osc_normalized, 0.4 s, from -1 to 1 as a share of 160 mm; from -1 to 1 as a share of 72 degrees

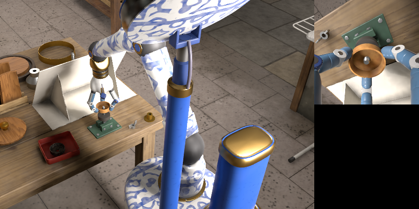R 523 40 919, -2 -3 -100, 81 58 -3, 50, tips 0 -32 146, 29 17 146, -29 17 146. Base. Camera -637 643 1968, 63 -47 -62, -57 -82 4

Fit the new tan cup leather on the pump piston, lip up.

[-0.001, -0.001, -0.032, 0.000, 0.000, 0.000, 0.50, 0.000, 0.000, 0.000, 0.000, 0.000, 0.000, 0.000, 0.000, 0.000, 0.000, 0.000, 0.000]
